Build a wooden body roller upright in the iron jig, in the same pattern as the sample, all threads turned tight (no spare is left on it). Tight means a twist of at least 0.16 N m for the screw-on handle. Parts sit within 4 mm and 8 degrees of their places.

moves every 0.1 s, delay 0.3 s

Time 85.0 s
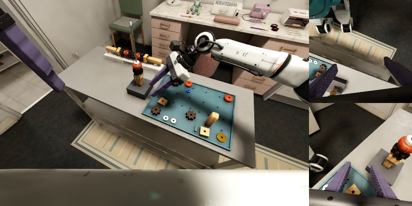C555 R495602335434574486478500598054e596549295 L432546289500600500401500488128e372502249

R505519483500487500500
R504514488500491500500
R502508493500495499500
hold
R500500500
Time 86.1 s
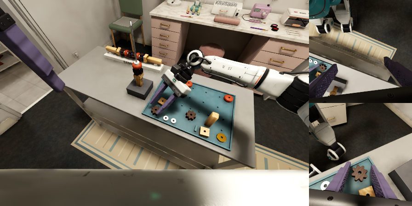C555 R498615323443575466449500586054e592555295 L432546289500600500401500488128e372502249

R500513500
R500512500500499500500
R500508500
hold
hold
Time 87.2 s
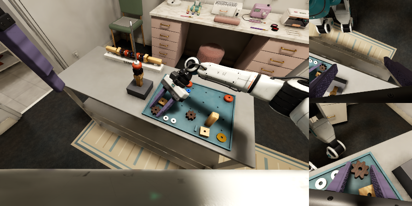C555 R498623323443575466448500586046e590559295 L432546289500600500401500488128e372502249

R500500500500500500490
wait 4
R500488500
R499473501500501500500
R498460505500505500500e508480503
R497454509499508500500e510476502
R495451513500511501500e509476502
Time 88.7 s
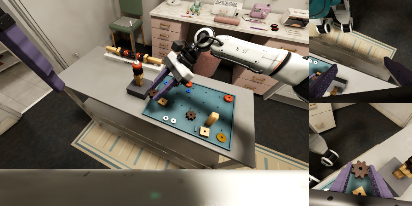C555 R496594329437574478466500594045e596546296 L432546289500600500401500488128e372502249

R493450517500515501500
R494451517500515500500
R494451517500515500500e493468502
R494451518500515500500e493468500
R495451518500515500500e490469500
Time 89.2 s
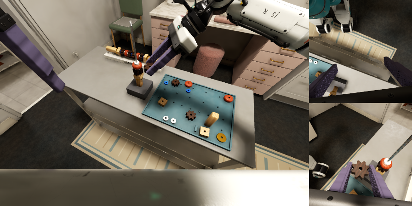C555 R492567339433574496494500600045e597532297 L432546289500600500401500488128e372502249

R494452518500514500500e488470499
R491457520501514501500
R486466522501512500500
R481480523500508500500
R478493523500505500500
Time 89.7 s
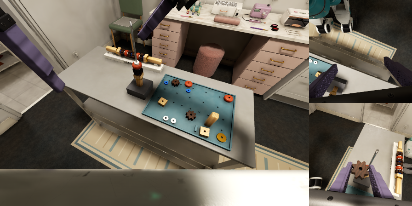C555 R489541348435574514522500598045e592515297 L432546289500600500401500488128e372502249

R479502521
R483504517
R490504509
hold
R500500500
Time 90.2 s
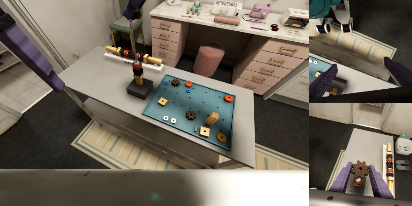C555 R478534360437575521532500595045e577508300 L432546289500600500401500488128e372502249

hold
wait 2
R500501500
R500502501
R499504501
R499504500
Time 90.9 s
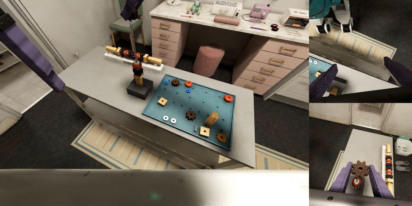C555 R477535361437574522532500595045e574509301 L432546289500600500401500488128e372502249

R499504500
R499504501
R499505500
hold
R501501500
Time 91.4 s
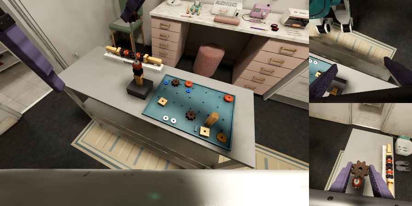C555 R476536361437574522532500595045e574510301 L432546289500600500401500488128e372502249

hold
hold
R500514500
R500528500
R500539501
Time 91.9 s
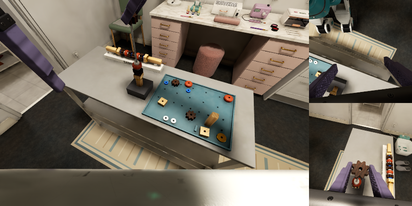C555 R476538361437574522532500595045e574511301 L432546289500600500401500488128e372502249

R500543500
R500546499
R501546500
R500543500
R500538500
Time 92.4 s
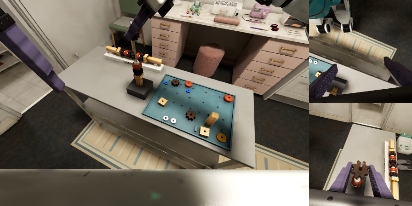C555 R476553361437574522532500595045e577518302 L432546289500600500401500488128e372502249

R500527500
R500517500500501500510
R500508500
R501502500500500500500
hold
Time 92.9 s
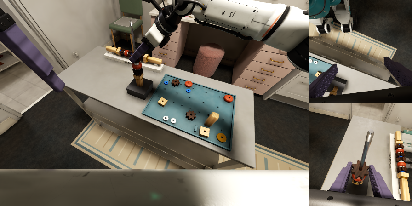C555 R476574361437574522532500595045e580528303 L432546289500600500401500488128e372502249

R500500500
hold
hold
hold
R511499496
R524498492500500500477
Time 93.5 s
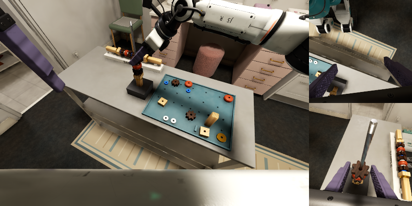C555 R476576361437574522533500594055e580530303 L432546289500600500401500488128e372502249

R533499490e532498488
R535504491500499500500e531499487
R532518500500497500500e523512490
R529532510499495500500e511523495
R525540516499495500500
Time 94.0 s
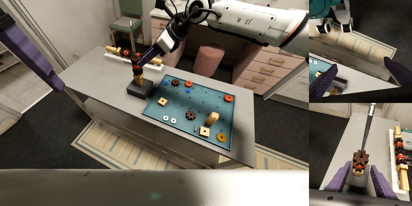C555 R487576358437574522533500594055e589529300 L432546289500600500401500488128e372502249

R523541518500495500500
R523541518500495499500
R523541518500495499500
R522540517500495500500
R521538516501496500500
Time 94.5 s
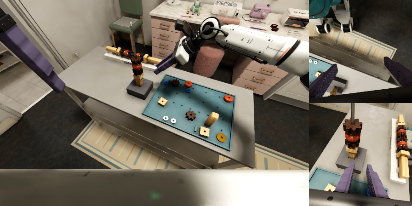C555 R501595365435574516525500597032e595540297 L432546289500600500401500488128e372502249

R517531513501497500500
R512522509501498500500
R507511505500499499500
hold
hold
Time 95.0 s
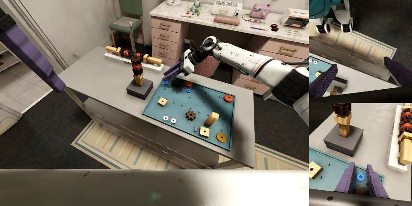C555 R512615374433574511516500599032e587553298 L432546289500600500401500488128e372502249

R500500501501500500500
hold
hold
hold
hold
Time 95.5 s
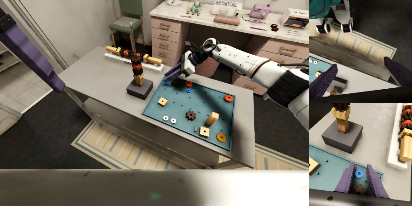C555 R513616374434574511516500599032e586553299 L432546289500600500401500488128e372502249

R500504500
R500508500
R500512500
R500513500
R500514500
R500512500
R500507500
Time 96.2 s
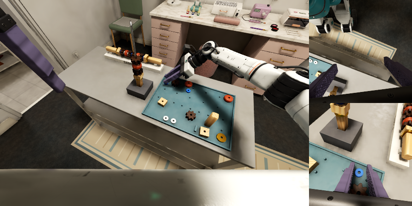C555 R513619374434574511516500599032e585555298 L432546289500600500401500488128e372502249

hold
hold
R500500500500500500467
R500500500
hold
hold
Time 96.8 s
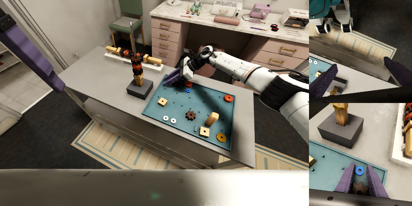C555 R513624374434574511516500599032e584557298 L432546289500600500401500488128e372502249

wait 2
R500488500
R499473500
R497460498500501500500
R493454496
R490451494499502500500
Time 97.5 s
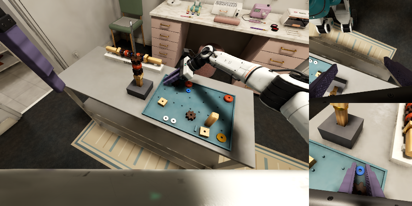C555 R513622374434574511516500599023e584556298 L432546289500600500401500488128e372502249

R487450493499503500500
R487451493500503500500e509471500
R487451492500502500500e506471500
R487451492500502500500
R486451492500503500500
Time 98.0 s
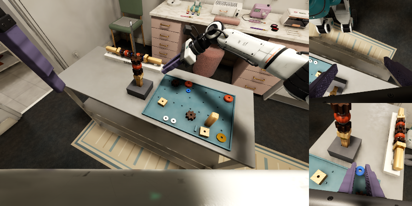C555 R509597372435574513520500598023e591544298 L432546289500600500401500488128e372502249

R487451493500503501500
R487451493499503501500
R486451493499503500500
R486451492500502500500
R487450492501502500500
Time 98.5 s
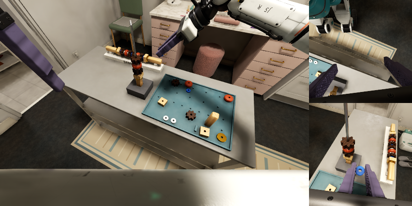C555 R502570368435574517525499597023e593529299 L432545289500600500401500488128e372502249

R486451493500503500500
R481457494500503500500
R476465495500502500500
R472479496500502500500
R469492498
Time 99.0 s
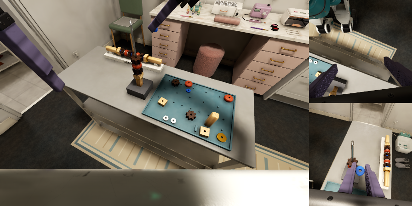C555 R495543363436574520530500595023e588515299 L432546289500600500401500488128e372502249

R471501500
R477505500
R487504500
hold
hold
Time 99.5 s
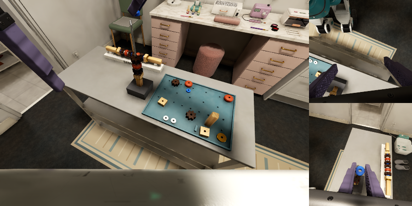C555 R480533361437575522533500595023e576508300 L432546289500600500401500488128e373502249

hold
hold
R499501500
R499502499
R498503500
R499504501
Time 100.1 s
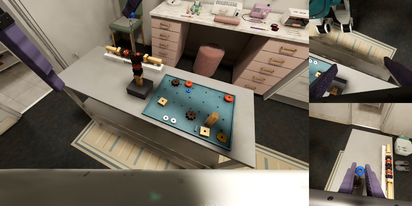C555 R476534361437574522533500594023e573509301 L432546289500600500401500488128e372502249

R499505501
R499505500
R499504500
R500504500
hold
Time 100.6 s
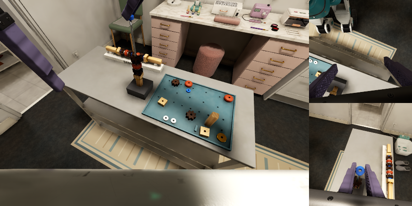C555 R476536361437574522533500595023e573510301 L432546289500600500401500488128e372502249

hold
hold
R500512500
R500525500e508509501
R500535501e509513502
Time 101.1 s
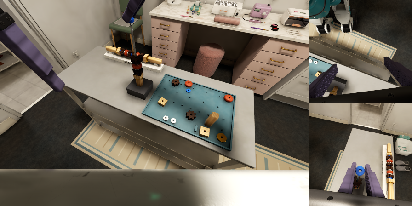C555 R476538361437574522533500594023e574510301 L432546289500600500401500488128e372502249

R500538500
R500542500
R500541500
R500537500
R500531500
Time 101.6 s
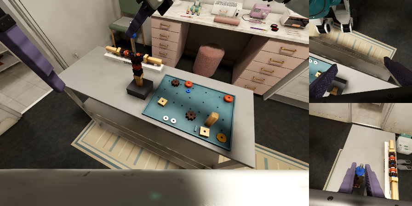C555 R476552361437574522533500594023e577516302 L432546289500600500401500488128e372502249

R500523500
R500514500500500500511
R500506500
hold
hold
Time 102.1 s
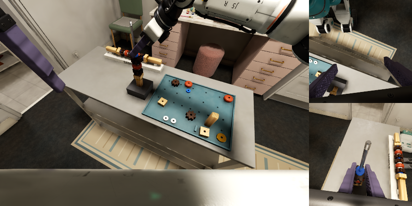C555 R476570361437574522533500594023e579525303 L432546289500600500401500488128e372502249

hold
hold
R500500500
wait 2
R511499495
R523499491500500500520
R533499490
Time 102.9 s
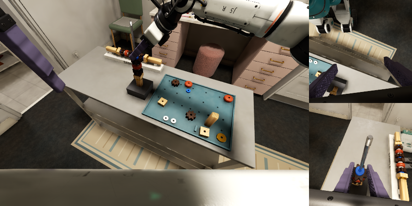C555 R476572362437574522533500594034e579526303 L432546289500600500401500488128e372502249

R536503491500501500500
R536516499499504500500
R535529507499507500500
R533536512500508500500e519511490
R531537513500508500500
